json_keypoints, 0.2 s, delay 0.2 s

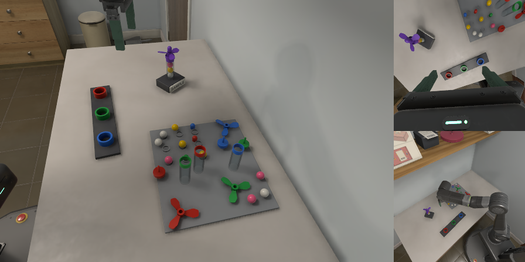R 479 357 286, 0 0 -100, 0 -100 0, 110. Base. Camera 670 -244 573, 1 69 -72, 100 4 5
{"arm": {"points": [478.9, 357.3, 405.8, 478.8, 421.9, 285.7, 478.8, 291.9, 286.0]}, "base": [0.0, 0.0, 0.000]}

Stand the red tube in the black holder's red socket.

{"arm": {"points": [533.9, 301.9, 367.6, 533.7, 346.5, 247.5, 533.6, 256.5, 247.7]}, "base": [-0.3, 0.2, 0.000]}
